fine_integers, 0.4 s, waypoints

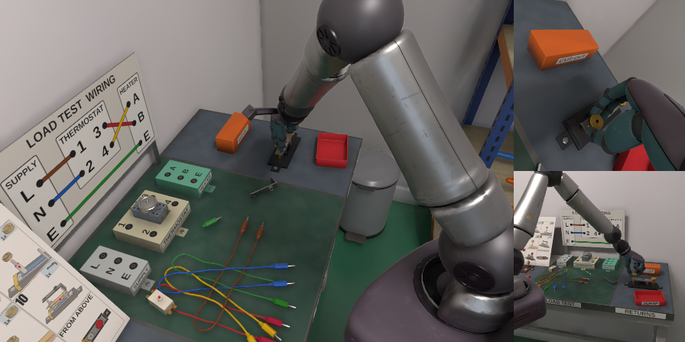R 610 -68 62, 0 0 -100, 90 -43 0, 15, tips 15 32 124, 23 63 125, 6 62 125, -10 42 56, -22 42 51. Camera -27 422 696, 62 -40 -67, -57 -82 -4
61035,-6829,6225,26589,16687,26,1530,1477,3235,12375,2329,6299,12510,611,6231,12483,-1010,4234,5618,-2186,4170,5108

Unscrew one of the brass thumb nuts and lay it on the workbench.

62581,-5766,7167,24268,19984,-42,19,1702,5067,11729,2189,5407,12242,542,5469,12136,-1009,4327,5575,-2145,4160,5102
